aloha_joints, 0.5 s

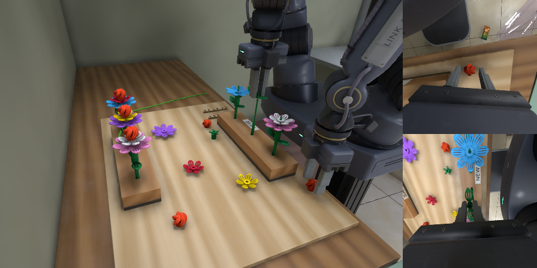R joints -44 25 -1 113 -17 57 -36, 318 0 187, 0 0 -100, -100 0 0, 13. L joints -18 26 -20 143 -43 17 26, 269 204 39, 0 0 -100, 26 97 0, 43. Torso joints 510. Base. Camera 681 512 432, -32 -79 -53, -93 37 2
[-0.313, 0.453, -0.352, 2.494, -0.753, 0.294, 0.460, 0.39, -0.772, 0.442, -0.025, 1.974, -0.291, 0.989, -0.625, 0.12, 0.510, 0.000, 0.000, 0.000]

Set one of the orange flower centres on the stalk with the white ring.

[-0.336, 0.520, -0.399, 2.497, -0.792, 0.220, 0.501, 0.23, -0.771, 0.438, -0.028, 2.031, -0.302, 0.938, -0.612, 0.11, 0.510, 0.000, 0.000, 0.000]
